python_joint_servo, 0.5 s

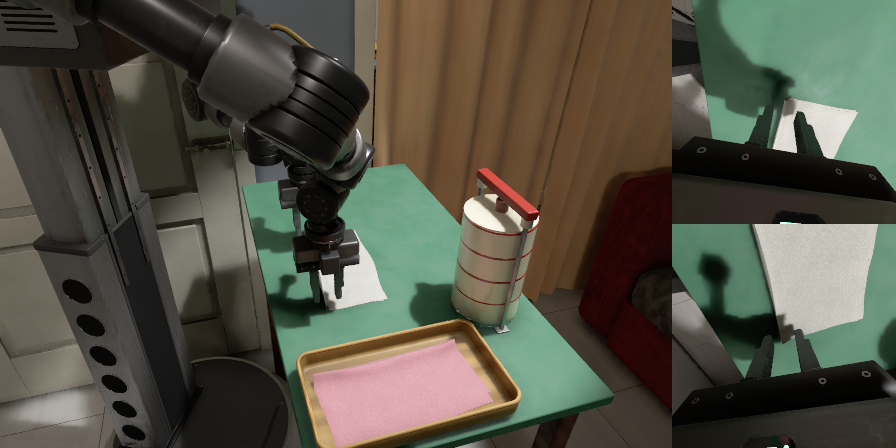R joints 62 -1 -124 81 -53 -24 59, 363 -39 35, 1 0 -100, 91 41 0, 30. L joints -12 9 -38 105 43 -89 110, 274 163 34, 0 0 -100, 91 41 0, 30. Torso joints 944. Base. Camera 521 -696 625, -17 82 -54, 98 20 -1
right.servo_j([1.076, -0.012, -2.159, 1.418, -0.929, -0.413, 1.028])
right.gripper.move(0.030)
left.servo_j([-0.209, 0.163, -0.667, 1.826, 0.751, -1.561, 1.923])
left.gripper.move(0.030)
torso.move(0.944)
base.move(0.000, 0.000, 0.000)

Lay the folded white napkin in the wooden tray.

right.servo_j([1.087, -0.009, -2.150, 1.443, -0.949, -0.416, 1.047])
left.servo_j([-0.195, 0.190, -0.701, 1.855, 0.762, -1.593, 1.950])
